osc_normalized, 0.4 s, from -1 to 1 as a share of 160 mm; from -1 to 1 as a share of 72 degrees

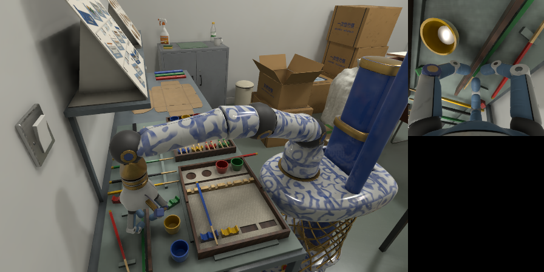R 665 151 38, 0 -1 -100, 100 -1 0, 21, tips 0 -19 133, 16 9 133, -16 9 133. Base. Camera 606 573 569, -21 -81 -54, -97 26 0

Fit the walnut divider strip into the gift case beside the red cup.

[-0.008, 0.000, -0.052, 0.007, -0.002, 0.000, 0.70, 0.000, 0.000, 0.000, 0.000, 0.000, 0.000, 0.000, 0.000, 0.000, 0.000, 0.000, 0.000]
